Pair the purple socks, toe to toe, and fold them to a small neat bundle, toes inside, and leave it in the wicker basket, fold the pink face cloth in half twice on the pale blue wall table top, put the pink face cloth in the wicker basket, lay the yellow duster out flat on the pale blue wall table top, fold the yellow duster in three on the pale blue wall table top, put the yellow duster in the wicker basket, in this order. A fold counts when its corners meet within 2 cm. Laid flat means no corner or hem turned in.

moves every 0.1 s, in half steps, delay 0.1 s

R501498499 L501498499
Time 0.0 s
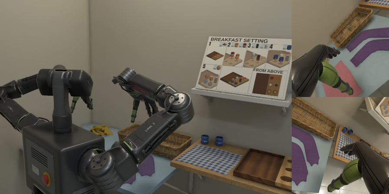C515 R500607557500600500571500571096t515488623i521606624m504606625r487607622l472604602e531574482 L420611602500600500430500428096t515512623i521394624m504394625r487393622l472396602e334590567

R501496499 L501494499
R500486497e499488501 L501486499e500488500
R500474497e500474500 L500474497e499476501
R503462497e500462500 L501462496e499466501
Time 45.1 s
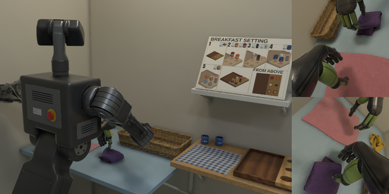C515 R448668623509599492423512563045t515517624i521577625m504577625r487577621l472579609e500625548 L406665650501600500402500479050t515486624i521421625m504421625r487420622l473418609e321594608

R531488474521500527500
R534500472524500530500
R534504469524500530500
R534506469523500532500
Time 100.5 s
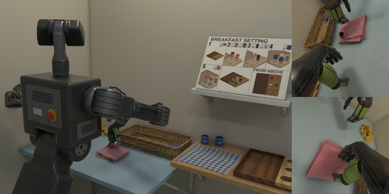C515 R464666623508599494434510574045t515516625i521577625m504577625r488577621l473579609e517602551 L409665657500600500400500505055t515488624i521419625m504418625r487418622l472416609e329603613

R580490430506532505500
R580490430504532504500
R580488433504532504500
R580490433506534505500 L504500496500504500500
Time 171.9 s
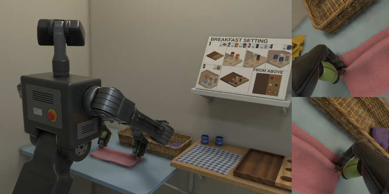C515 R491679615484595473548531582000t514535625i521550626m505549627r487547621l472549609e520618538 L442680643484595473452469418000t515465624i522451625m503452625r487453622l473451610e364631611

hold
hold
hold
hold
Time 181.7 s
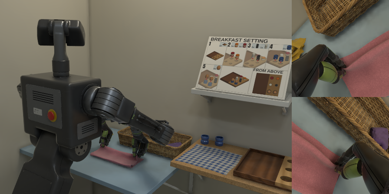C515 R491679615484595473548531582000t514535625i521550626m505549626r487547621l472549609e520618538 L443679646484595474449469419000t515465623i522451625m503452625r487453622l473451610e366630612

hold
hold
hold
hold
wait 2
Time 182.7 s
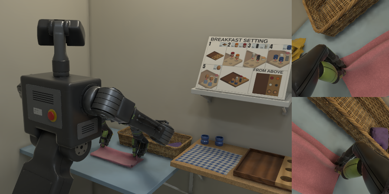C515 R491679614484595473548531582000t514535625i521550626m505549626r487547621l472549609e520618538 L443679646484595474449469419000t515465623i522451625m503452625r487453622l473451610e366630612

hold
hold
hold
hold
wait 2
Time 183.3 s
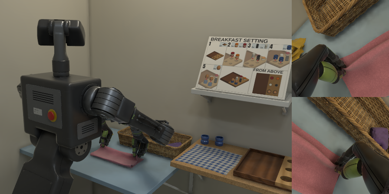C515 R491679615484595473548531582000t514535625i521550626m505549626r487547621l472549609e520618538 L443679646484595474449469419000t515465623i522451625m503452625r487453622l473451610e366630612

hold
hold
hold
hold
hold
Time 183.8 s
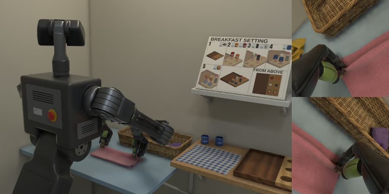C515 R491679615484595473548531582000t514535625i521550626m505549626r487547621l472549609e520618538 L443679646484595474449469419000t515465623i522451625m503452625r487453622l473451610e366630612

hold
hold
hold
hold
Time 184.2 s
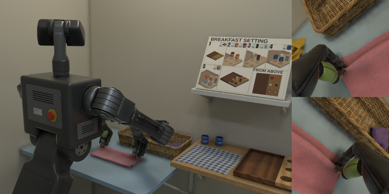C515 R491679615484595473548531582000t514535625i521550626m505549626r487547621l472549609e520618538 L443679646484595474449469419000t515465623i522451625m503452625r487453622l473451610e366630612

hold
hold
hold
hold
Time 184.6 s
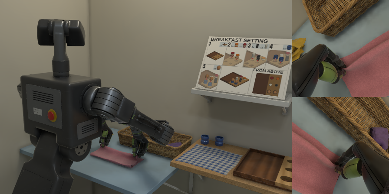C515 R491679614484595473548531582000t514535625i521550626m505549626r487547621l472549609e520618538 L443679646484595474449469419000t515465623i522451625m503452625r487453622l473451610e366630612

hold
hold
hold
hold
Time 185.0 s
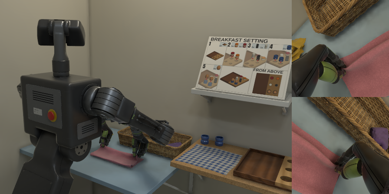C515 R491679615484595473548531582000t514535625i521550626m505549626r487547621l472549609e520618538 L443679646484595474449469419000t515465623i522451625m503452625r487453622l473451610e366630612

hold
hold
hold
hold
hold
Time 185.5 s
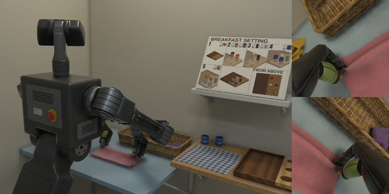C515 R491679614484595473548531582000t514535625i521550626m505549626r487547621l472549609e520618538 L443679646484595474449469419000t515465623i522451625m503452625r487453622l473451610e366630612

hold
hold
hold
hold
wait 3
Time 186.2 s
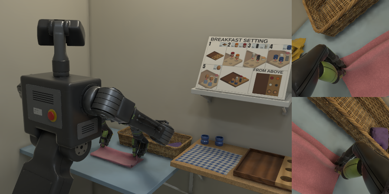C515 R491679614484595473548531582000t514535625i521550626m505549626r487547621l472549609e520618538 L443679646484595474449469419000t515465623i522451625m503452625r487453622l473451610e366630612

hold
hold
hold
hold
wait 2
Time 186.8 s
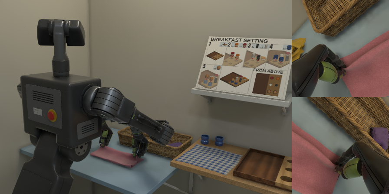C515 R491679615484595473548531582000t514535625i521550626m505549626r487547621l472549609e520618538 L443679646484595474449469419000t515465623i522451625m503452625r487453622l473451610e366630612

hold
hold
hold
hold
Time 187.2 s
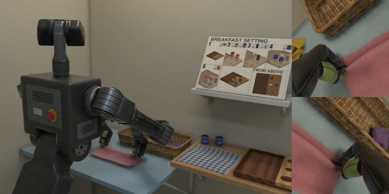C515 R491679615484595473548531582000t514535625i521550626m505549626r487547621l472549609e520618538 L443679646484595474449469419000t515465623i522451625m503452625r487453622l473451610e366630612

hold
hold
hold
hold
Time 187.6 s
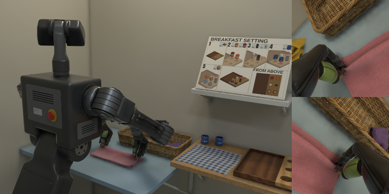C515 R491679614484595473548531582000t514535625i521550626m505549626r487547621l472549609e520618538 L443679646484595474449469419000t515465623i522451625m503452625r487453622l473451610e366630612

hold
hold
hold
hold
hold
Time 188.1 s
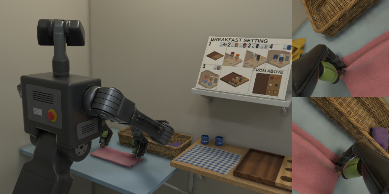C515 R491679615484595473548531582000t514535625i521550626m505549626r487547621l473549609e520618538 L443679646484595474449469419000t515465623i522451625m503452625r487453622l473451610e366630612

hold
hold
hold
hold
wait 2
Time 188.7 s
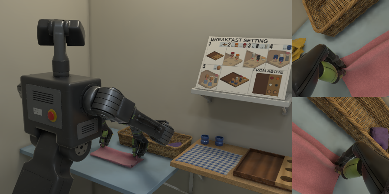C515 R491679615484595473548531582000t514535625i521550626m505549626r487547621l472549609e520618538 L443679646484595474449469419000t515465623i522451625m503452625r487453622l473451610e366630612

hold
hold
hold
hold
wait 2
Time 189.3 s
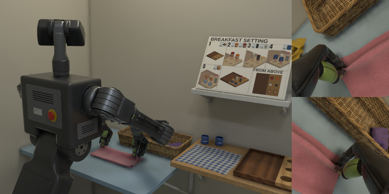C515 R491679615484595473548531582000t514535625i521550626m505549626r487547621l473549609e520618538 L443679646484595474449469419000t515465623i522451625m503452625r487453622l473451610e366630612

hold
hold
hold
hold
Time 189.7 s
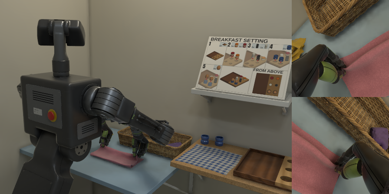C515 R491679615484595473548531582000t514535625i521550626m505549626r487547621l472549609e520618538 L443679646484595474449469419000t515465623i522451625m503452625r487453622l473451610e366630612

hold
hold
hold
hold
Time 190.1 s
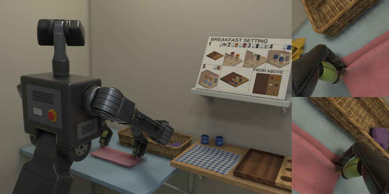C515 R491679615484595473548531582000t514535625i521550626m505549626r487547621l472549609e520618538 L443679646484595474449469419000t515465623i522451625m503452625r487453622l473451610e366630612

hold
hold
hold
hold
hold
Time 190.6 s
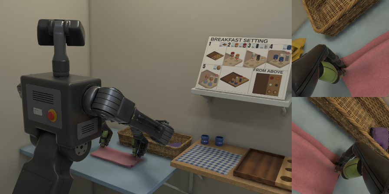C515 R491679615484595473548531582000t514535625i521550626m505549626r487547621l473549609e520618538 L443679646484595474449469419000t515465623i522451625m503452625r487453622l473451610e366630612

hold
R501496499t504534484i498482491m500490494r500502501l499502501 L501496501t504470487i497518491m502507495r500498500l499499500
R503496500t502515494i500500499m499504498r500508501l497511502 L503496503t502487495i499500499m501494499r500493500l498491501
R503496503t500490500i500517501m498516500r498525501l499523501 L503496503t501509501i500480502m500483501r498476501l498478501
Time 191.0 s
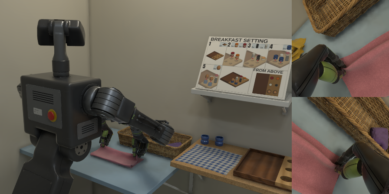C515 R491679615484595473548531582000t515536625i521551626m507550626r487548622l472550610e520618538 L444679646484595474449469419000t515464624i522450625m504451625r487452622l472450610e366630612

R503494503t500481500i500523500m499522500r499527500l501522500 L503496503t500520501i500475500m500475500r499473500l500476500
R503494503t500476500i499521499m499519499r501519499l502518498 L503494503t501523501i499476498m501478499r501479500
R501494501t500486500i499514498m499514499r501509499l501510499 L501492501t500514500i499487498m501487499r502491499l501491499
R503482503t500496500i500505499r501504499l501506499 L503482503t500504500i499496500r501496499l501494499
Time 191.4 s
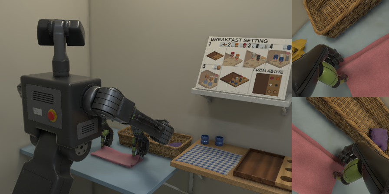C515 R492679616484595473548531582041t515518624i521575626m505572625r487574622l472576610e520617538 L444679647484595474449469419043t515482624i521424625m504425625r487425622l472425610e367630612

R504468504i500501500 L502468504
R504456501503494500500r500501500 L497452506501506499500i500501500e495478517
R504450498504490498500 L489446509503514497500t500499500
R501464490507484498500 L473460508504524496500
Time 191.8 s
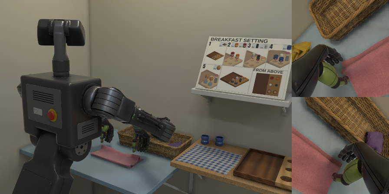C515 R493670617486596474545529584046t515517624i521577625m504577625r487577621l473580609e522613539 L444670649484596476445471422046t515484624i521423625m504423625r488422621l472421609e366626615

R498486482510478498500 L461480505505532491500
R498496479511476499500 L455490505504534490500
R498500479511476499500e521496474 L455494505504534490500
R498502479510476498500 L456494506505534491500
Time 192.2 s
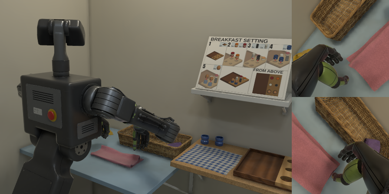C515 R492668614490597479532523592046t515517624i521577625m504577625r487577622l473580609e525613534 L436667651485597482428477435045t515483624i521423625m504423625r488422621l472421609e356623615

R496500480510476498500 L455494505505534491500
R496500480511476499500m500499500 L455492505505534491500
R498500479511476499500 L455492505505534491500
R499500477511476499500 L456494506505534488500
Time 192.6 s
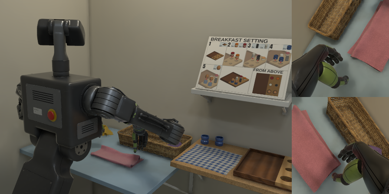C515 R492669610496599486512514598045t515517624i521577625m504577625r487577622l473580609e530613526 L425666654488599490410485459045t515483624i521423625m504423625r488422621l472421609e342617613

R498500479510476498500 L456494506505534488500
R498502479510476498500 L455494505505534491500
R499502480511476499500 L455494505505534491500
R499500480510472501500 L459492506505532491500
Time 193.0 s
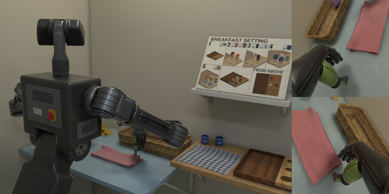C515 R491670606499600493496507600045t515517624i521577625m504577625r487577622l473580609e533613521 L416666655494600496402493480045t515483624i521423625m504423625r488422621l472421609e335613611

R498500482510468501500 L462494506505530494500
R497502486510466501500 L469494504504524496500
R498504490509464502500 L477496501503518497500
R498502493507464504500 L486496501503512497500
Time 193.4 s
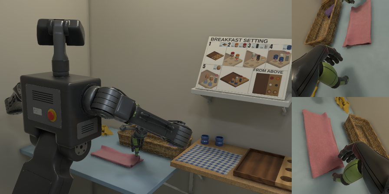C515 R490670603499600500467499595045t515517624i521577625m504576625r487577622l473580609e536610515 L408665657498600500400498502045t515483624i521423625m504423625r488422621l472421609e330610610

R498504496507466504500 L491498498501506499500
R497504497506464503500 L496498499
R499504499506464503500
R497502500504464504500
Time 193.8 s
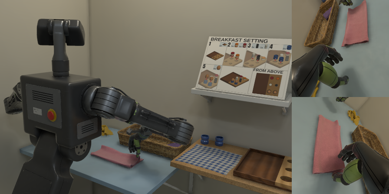C515 R490672603496600504446495584045t515517624i521577625m504576625r487577622l473580609e537608515 L407665658499600500400499505045t515483624i521423625m504423625r488422621l472421609e330610609

R497504500504464504500e498494517
R497504500506464503500
R499504499506466503500
R497514500504468504500
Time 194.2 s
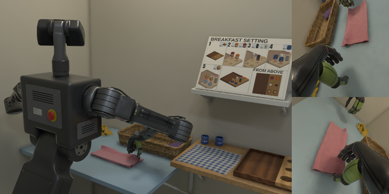C515 R489673604492599506424490564045t515517624i521577625m504576625r487577622l473580609e536608519 L407665658499600500400499505045t515483624i521423625m504423625r488422621l472421609e330610610

R499528499503472503500
R499534499503484500500
R500534497503494500500
R500518497
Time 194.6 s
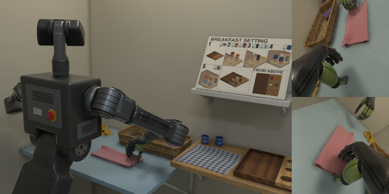C515 R488679604490599506416488553045t515517624i521577625m504576625r487577622l473580609e533612521 L407665658499600500400499505045t515483624i521423625m504423625r488422621l472421609e330610610

hold
R501498499
hold
Rt500505500i500495500m500496500r500496500l500495500 L504498496t500495500i500504500m500504500r500505500l500505500
R501490499t500509499i500496500m500498500 L517500491500488500500
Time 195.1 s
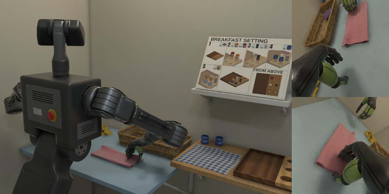C515 R489681604490599507416488553045t515517624i521577625m504576625r487577622l473580609e532614522 L407665658499600500400499505045t515483624i521423625m504423625r488422621l472421609e330610610

R503480497t500504500i500496500m500497500 L535502486499474499500i500504500m500504500
R506476497t501509498i500495499m500497499 L544504481500468497500t500494499i500502500m500501500l500501500
R507476498t500498500i500499500m500501500r500499500 L550506478501466499500t500501500i500499500m500499500
R506476500500504500500m500500501 L551506479500464500500t500494499i500503500m500501500
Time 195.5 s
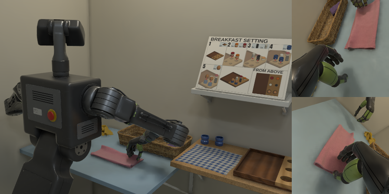C515 R489677604490599507416488553031t516526623i521570625m504572624r487573622l473575609e533612521 L416666654500600500402500482035t515477624i521427625m504427625r488427621l472425609e331612609

R504476501497510500500m500500501 L550506481499464499500t500502500i500500501
R503482503497522500500e511480497 L542504484500468500500
R502488504497532500500 L533504487500472500500i500499500
R500492506496536499500 L526504489500478500500t500502501
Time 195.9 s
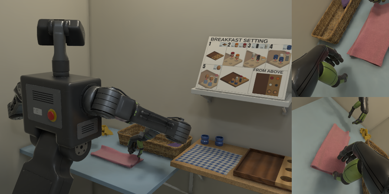C515 R490673605491599506423489563036t515521624i521572625m504573625r487573622l473575609e535609520 L425668651500600500408500461035t515478624i521428626m504428625r488427621l472425609e334616608

R499496504496536499500 L519504491500484500500
R500496506497536500500 L517502494500486500500
R500498506497536500500 L517500494499486501500
R499498504496538499500 L517500494499486501500
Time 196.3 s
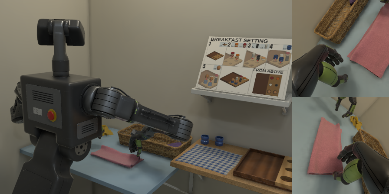C515 R490673607493600506443491582036t515521624i521572625m504572625r487573622l473575609e537606519 L429669650500600499414500449036t515479625i521428625m504428625r488427621l472425609e338621607

R499498504496538499500 L517500494500488500500
R497496506497536500500 L515502492500488500500
R499496507497536500500 L515502492500486500500
R500498506496538499500 L517502494499486501500
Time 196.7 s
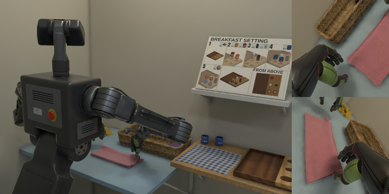C515 R490673609495600504468494594036t515521624i521572625m504572625r487573622l473575609e536608518 L433669649500600499420499440036t515479625i521428625m504428625r488427621l472425609e342624607

R500498506496538499500 L517502494500486503500
R500498506496538499500 L517502494501486501500
R500498506496536499500 L517500494500486500500
R500498506496536499500 L517500494500486500500
